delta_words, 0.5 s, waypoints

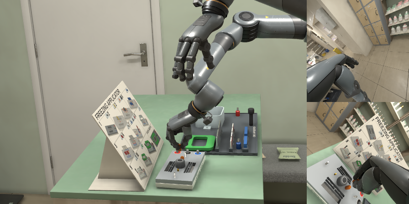R 47 640 1556, 0 97 25, -99 -4 15, 2, tips 17 36 123, 24 53 124, 6 57 125, -14 43 56. L 85 286 1180, 0 100 0, 71 0 70, 96, tips 17 13 122, 29 -106 123, 6 -107 125, -18 -107 121. Camera 748, -2 29 96, 100 7 0

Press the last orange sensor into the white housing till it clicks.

R left 8 down 31 near 55 tipaway 1 ccw 8 tipleft 1 close 2t501513496i500495498m500491496r500500500 L right 0 tipaway 0
